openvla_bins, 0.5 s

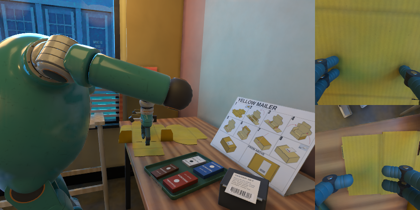R -54 177 861, -4 96 29, -17 -29 94, 40, tips 0 -29 129, 12 28 130, -12 28 130. L -74 162 1124, -1 98 19, -15 -19 97, 98, tips 0 61 145, 12 -54 146, -12 -54 146. Base. Camera 401, 3 -98 -20

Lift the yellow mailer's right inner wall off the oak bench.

143 160 112 128 128 128 82 128 128 128 128 128 128 128 128 128 128 128 128 128 128 128 191 128 128 128 128 128 128 128 128 128 128 128 128
